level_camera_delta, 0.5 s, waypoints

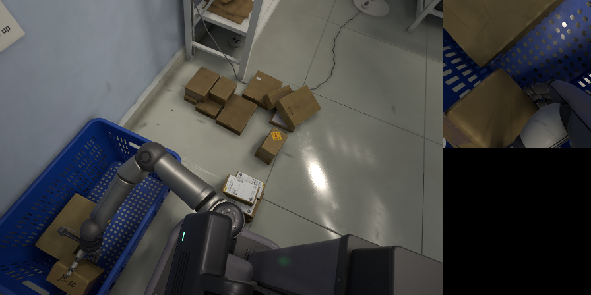R -400 927 -19, -44 34 -83, 12 94 32, 81, tips 12 -13 102, 18 92 103, 3 89 106, -10 89 102. Base. Camera 1104, 9 89 45, 100 -10 0

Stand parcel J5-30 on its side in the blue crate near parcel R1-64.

R498590500502499500496t497515503i500486504m501490501r500493502 B501500500
